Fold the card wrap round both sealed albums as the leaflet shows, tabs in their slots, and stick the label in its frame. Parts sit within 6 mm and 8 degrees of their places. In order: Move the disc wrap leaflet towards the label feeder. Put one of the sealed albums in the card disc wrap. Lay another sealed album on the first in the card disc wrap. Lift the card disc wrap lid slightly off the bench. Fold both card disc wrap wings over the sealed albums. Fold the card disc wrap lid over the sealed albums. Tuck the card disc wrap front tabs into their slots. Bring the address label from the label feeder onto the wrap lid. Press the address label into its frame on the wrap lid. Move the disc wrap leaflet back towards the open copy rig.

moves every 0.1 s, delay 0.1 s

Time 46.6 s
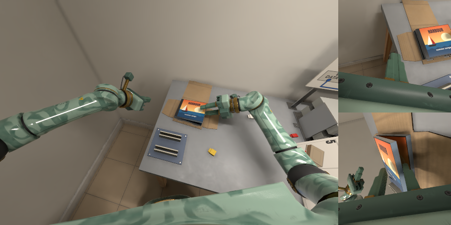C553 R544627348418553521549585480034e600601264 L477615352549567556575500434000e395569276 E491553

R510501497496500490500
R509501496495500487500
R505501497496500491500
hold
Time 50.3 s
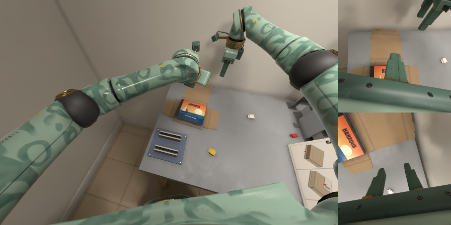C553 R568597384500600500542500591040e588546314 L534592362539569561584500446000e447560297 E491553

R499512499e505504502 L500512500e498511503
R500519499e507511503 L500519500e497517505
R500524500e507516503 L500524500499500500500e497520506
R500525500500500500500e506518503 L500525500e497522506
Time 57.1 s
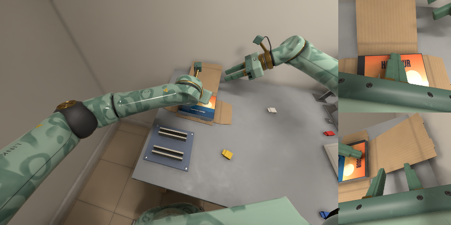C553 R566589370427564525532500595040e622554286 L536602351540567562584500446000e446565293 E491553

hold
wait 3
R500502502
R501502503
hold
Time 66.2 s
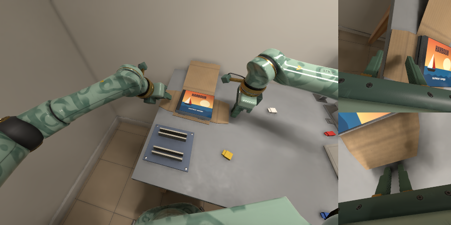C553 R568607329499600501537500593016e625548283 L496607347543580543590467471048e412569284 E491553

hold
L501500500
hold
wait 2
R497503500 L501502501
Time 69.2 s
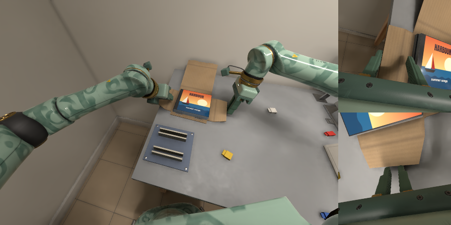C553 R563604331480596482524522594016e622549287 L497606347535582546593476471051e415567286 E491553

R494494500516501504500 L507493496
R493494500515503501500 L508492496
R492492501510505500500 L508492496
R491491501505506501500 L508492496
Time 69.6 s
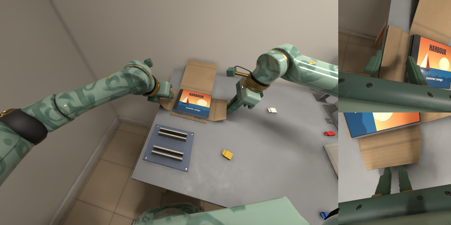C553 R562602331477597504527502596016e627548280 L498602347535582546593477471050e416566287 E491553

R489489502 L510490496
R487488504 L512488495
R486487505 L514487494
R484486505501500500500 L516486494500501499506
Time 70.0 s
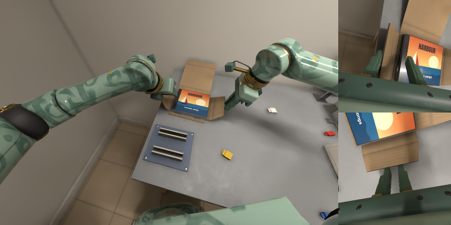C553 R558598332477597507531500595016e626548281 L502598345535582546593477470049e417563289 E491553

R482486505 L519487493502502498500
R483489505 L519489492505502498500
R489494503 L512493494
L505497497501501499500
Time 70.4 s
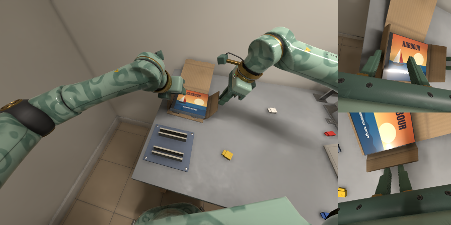C553 R551593335477597508531499595016e622547287 L510593343538579548591476467055e422561291 E491553

hold
hold
hold
hold
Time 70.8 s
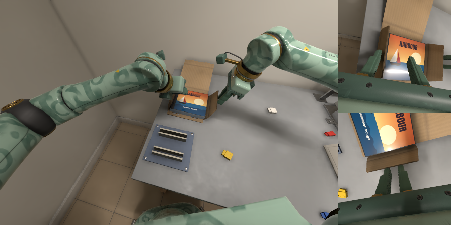C553 R551593335477597508531499595016e622547287 L510593342539579548591476467055e422562291 E491553

R493500503500499500500 L503496496505501496508
R487500506500498500500 L507493493509502493500
R484498506501499501500 L506495494507502495500
R484497505502500502500 L504498497503501498500
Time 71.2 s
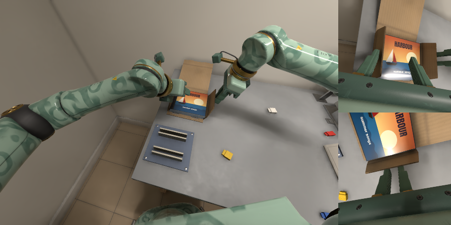C553 R547593336477597508529499596016e619548290 L512591341544572554589473463063e420564289 E491553

R484498504502500502500 L503499498501500499500
R484500504502500502484 L503500498501500498507
R485502504502500502500 L506501496504502496500
R487505503502501502500 L511503494507504495507
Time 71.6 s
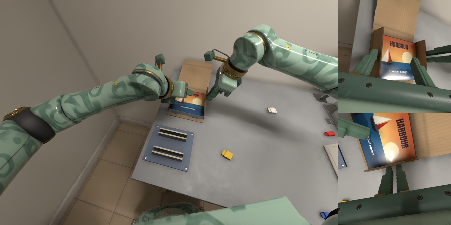C553 R540592339474596510529498596000e615549294 L514591340546569556588472462071e420566289 E491553

R488507503 L513505492508504495500
R489509503500500500500 L513507492507503496500
R492509502499500494500 L511508494504502497500
R495508501497500489500 L508510496501501499500
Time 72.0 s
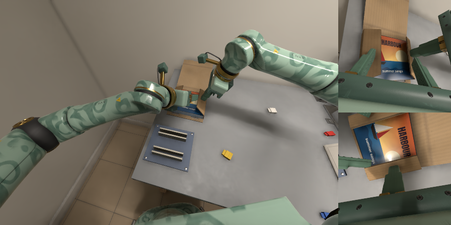C553 R536596340475596511530497595000e612551296 L519593337553560560584472454078e420572286 E491553

R497507501496500487500 L505512498503500506500
R498505501496500487500 L504513498507500513500
R499505500497500488500 L504513498508500516500
R500505500497500489500 L503513499507500515500
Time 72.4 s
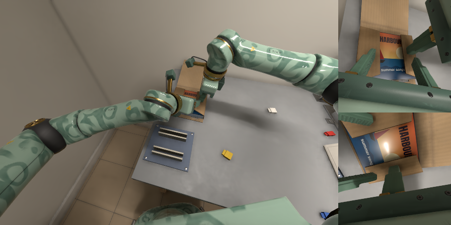C553 R534598340494600506529496596000e603548303 L521598336546561565587486452078e424574286 E491553

R500504500498500493500 L501510500504500509500
L500506500
L500504499
hold
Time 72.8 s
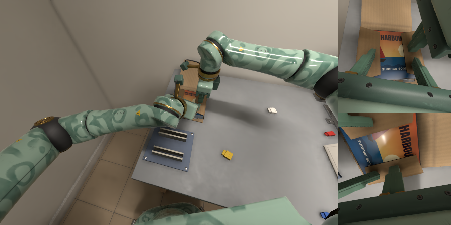C553 R534599341502600504529496596000e598546307 L521601336539561569587499451077e429574287 E491553

hold
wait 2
R508496507503503506500 L500505500
R516493514506506513500 L500506500
R521494519507507515500 L500507500
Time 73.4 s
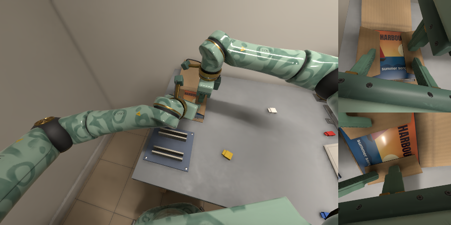C553 R535599342498600506531495595000e601547305 L522601336539561569587499451077e429574287 E491553

R522495524508507515500
R522498528507507515500 L499507500
R523501531507507515500
R523502533508507515500
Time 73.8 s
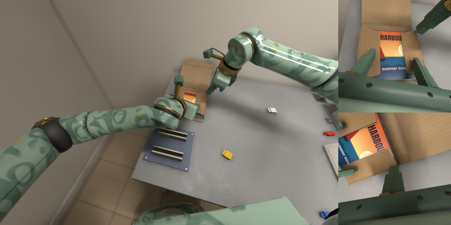C553 R545597352477596518542494590000e613551296 L521601337539561569587500451077e429574287 E491553

R522503534508507514500
R520505534508507514500
R516507533508507515500
R513508532508507515500
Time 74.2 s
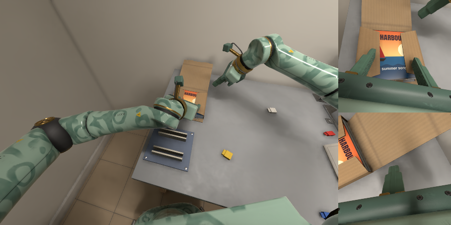C553 R555598367459586532553494585000e618556290 L521601336539561569587500451077e429574287 E491553

R509508531508507515500
R504508527508507515500
R498508523507507514500
R492505515504504508500
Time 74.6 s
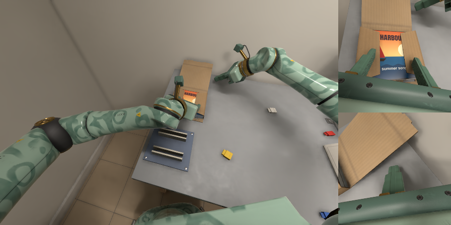C553 R559601380445570546563498578000e617563287 L521601336539561570587500451077e429574287 E491553

R486502508
R484501505
R485499503
R488489500502496502500 L500507500
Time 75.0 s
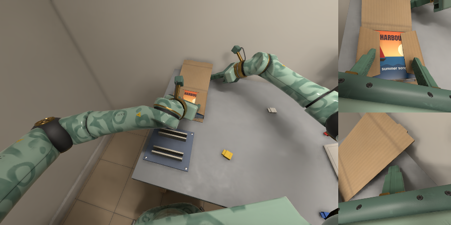C553 R555603385442564550565500576000e613567290 L521601336539561570587500451077e429574287 E491553

R491479496503490504500
R492473491503487504500
R492471487502486504500
R491472482501485503500
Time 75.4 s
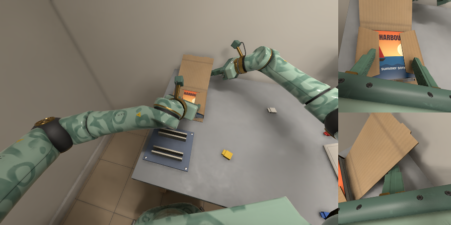C553 R551595383434560545556500583000e613565290 L521601336539561570587500451077e429574287 E491553

R490473477501485501500
R490476472500485500500
R490479469499486499516
R490483468498491498500
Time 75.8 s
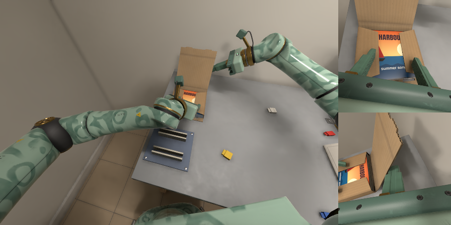C553 R547584373424558530536499593000e616561290 L521601336539561569587500451077e429574287 E491553

R488488468498495497536
R481494476496498498500
R472500484494499500538
R467507490494500500500
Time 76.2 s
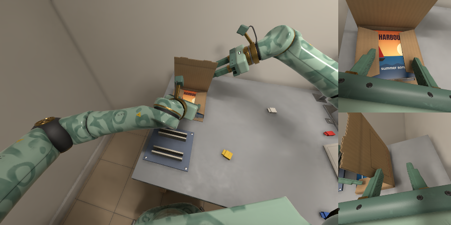C553 R541578360424562521528501596049e619558288 L521601336539561569587500451077e429574287 E491553

R468513493493500500512
R475518493494500500500
R483518492495500501500
R491512494
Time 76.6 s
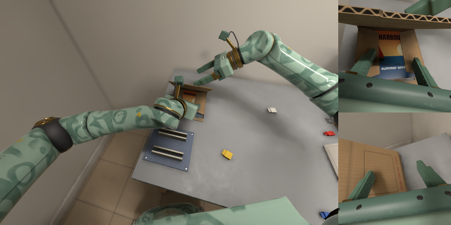C553 R528583356424563515527510596090e614561292 L521601336539561570587500451077e429574287 E491553

hold
R499501501
R499501501
hold
L499503500
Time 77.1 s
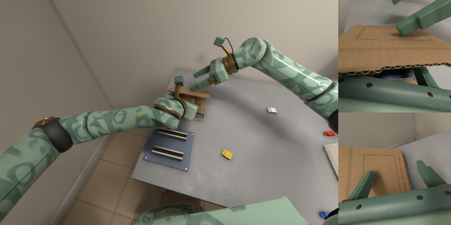C553 R526586355424563513527513595090e613563292 L521601336539561569587500451077e429574287 E491553

L498497498498499499503
L493488489
L488480479498500500486
L487481476496499501500
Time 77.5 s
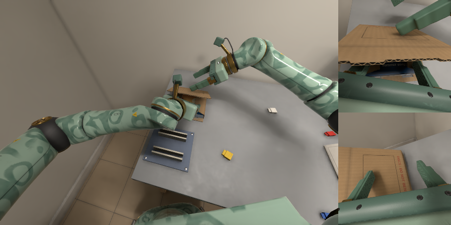C553 R526586355423563513527513595090e613563291 L519597333538561569588499452078e427574287 E491553

L489484478493498502486
L491486481489497504500e505492506
R500501499 L493488482487496506486
R498505497500499499500 L495491483486495506500
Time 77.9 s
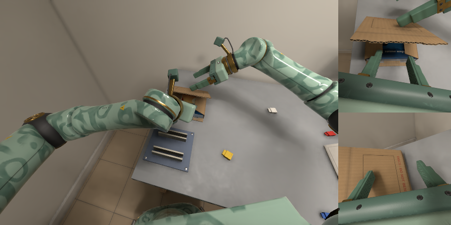C553 R526586355423563513527513595090e613562291 L515590323533571562589497455040e426571288 E491553

R497510494499498499500 L497493484485495506485
R497513493 L498495486485496506500
R498514494 L500497489486496506486
R499515495 L502500491486496506500
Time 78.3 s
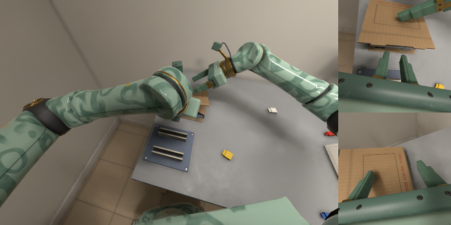C553 R525590352424564511526514596090e613564291 L514588317523585547592497462011e431563293 E491553

R499515496 L502503493485496506491
R499515497 L502505495485495506500
R499513498 L503507498486495506500
R500509498 L504511501486496506500e517497501
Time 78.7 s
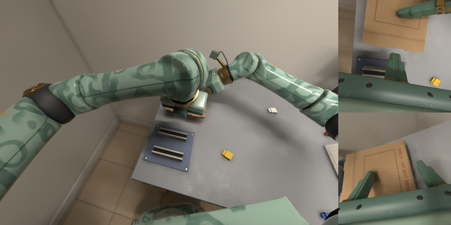C553 R524596351424564511526514596090e613566289 L515589315511595528595498469000e437554296 E491553

L504515503487496505500
R500501500 L504518506491497504500
L504519508496499502500
L502512506
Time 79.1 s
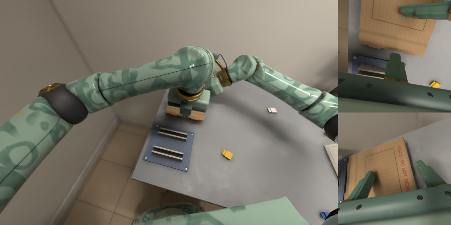C553 R525598351424564511526514596090e613567289 L516597317503599512597500474000e444554296 E491553

L501504502500500500500
hold
hold
R499500499500500500496 L499504499
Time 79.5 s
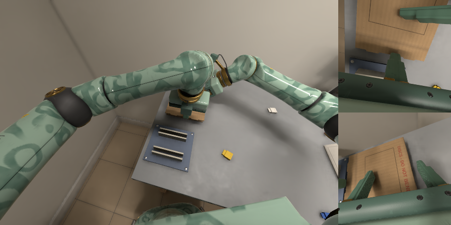C553 R525598351424564511526514596090e613567289 L517599318503599511597500474000e446556295 E491553

R499500498500500500491 L499509498
R499500497 L500511498
R500500497 L500511500
R500499498499500500500 L501511501
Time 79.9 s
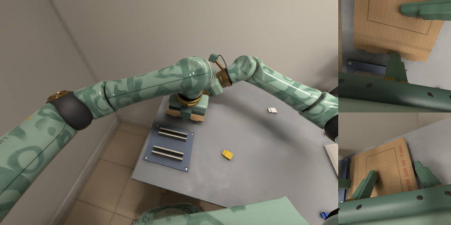C553 R524598350424564511526514596081e613567289 L517602317503599512597500474000e446559295 E491553

R500499500498500501500 L501512502
R500499500498500501500 L501513503
R500499500498500501500 L501512503
R500499499 L501506503
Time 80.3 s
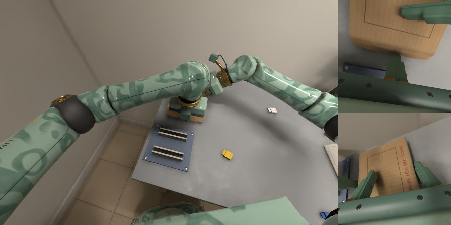C553 R524598350423563510526517595081e613567289 L517606319503599512597500474000e446561294 E491553

L501501504
R499499497 L501499507
R498499496499499500500 L501500508
R498500496 L501501509
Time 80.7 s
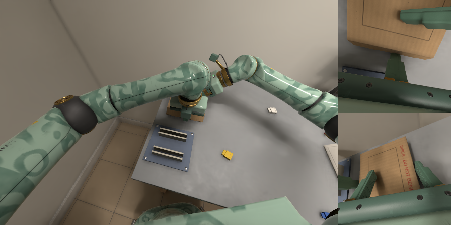C553 R524598350423563510526517595083e613567289 L518606320503599511597500474000e447562294 E491553

R498500495 L502502510
L501503510
R497501493498499500507 L501503510
hold
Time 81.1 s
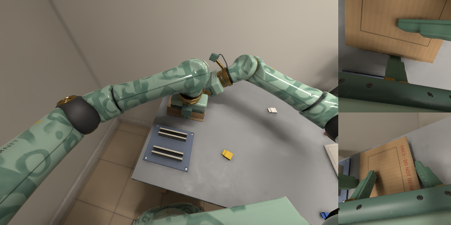C553 R524598350423563510526516595083e613567289 L518607322503599510597500474000e449561293 E491553

hold
L499499504
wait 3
R498501494499498501500
R498502494500498500500
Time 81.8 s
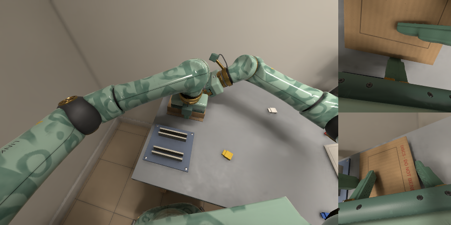C553 R524597350423563511527516595085e613567288 L519607323503599510597500474000e449562293 E491553

R497502494500499500500
R497502495500499500500
hold
L499499503
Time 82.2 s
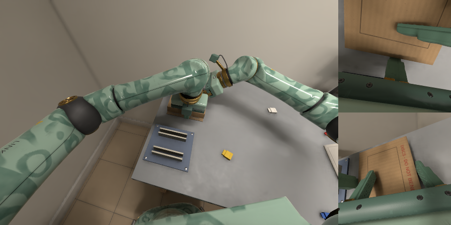C553 R524598350423563512527513595085e614567288 L519607323503599510597500474000e449562294 E491553

R498502495 L499499502
R498502496 L499499501
L499499501
L499499501
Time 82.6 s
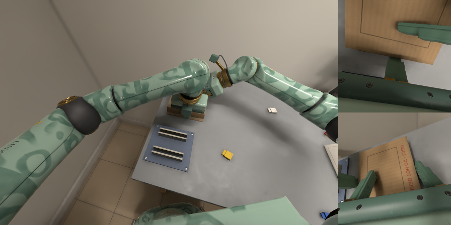C553 R524598350423563512526514595084e614568288 L518607323503599510597500474000e449562293 E491553

L499499500
R499501497 L499499499
R499501498 L499499499
R499501499 L499499499
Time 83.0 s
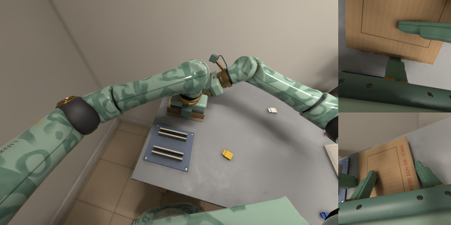C553 R524598350423563511526514596083e614568288 L518607322503599511597500474000e448562293 E491553

R499501500 L499499497
L499499495
R500502500501500499500 L498494491
R500504500 L497490488
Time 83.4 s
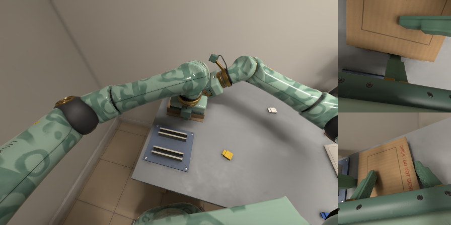C553 R524598350423563511525515596082e613568288 L518607321503599511597500474000e448562294 E491553

L497492492
hold
hold
hold
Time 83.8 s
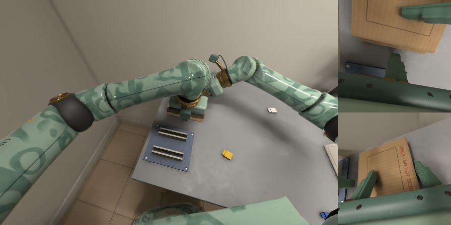C553 R524598350423563511525515596082e613568289 L517604318503599512597500474000e446560294 E491553

R500496500 L498490498
R501486498500501499497 L494480497501501499500
R506471491498504499500 L490478504506503497500e485496501
R512460483495508498485 L487481512511506495500
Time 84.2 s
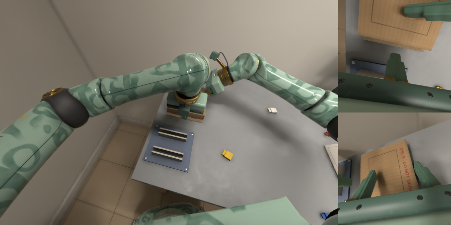C553 R525594349424564511527515595079e614566288 L515598318504599513596499473000e444557295 E491553

R515457478494510498500 L486484517514508493500
R516459476493511498486 L486487519515509493500
R516460475493511498500 L485489520515509493500
R518460474493510498483 L485490520515509492500
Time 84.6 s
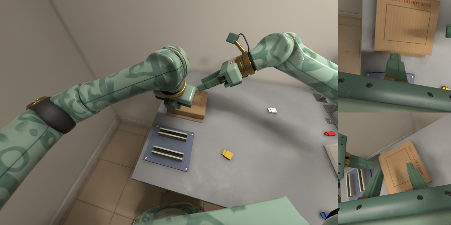C553 R531576339428567517542523588050e622557283 L509592326517593532592496461000e434562293 E491553

R518461473492510498500 L486492520515509492500
R518463473491511498497 L487493519515509493500
R517466474491513497500 L488493518515508493500
R515471478491512497500 L490493516515508493500
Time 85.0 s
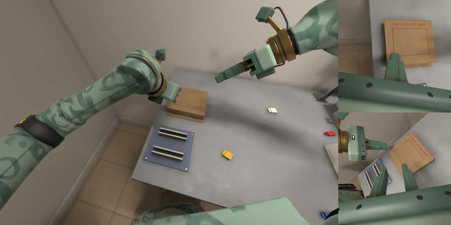C553 R539559328433571521557531576030e630547276 L503589335533581548585496448000e423571287 E491553

R509483487494508499500 L492494513516509493500
L494495511515508493500
R500499499 L496497506509505495500
hold
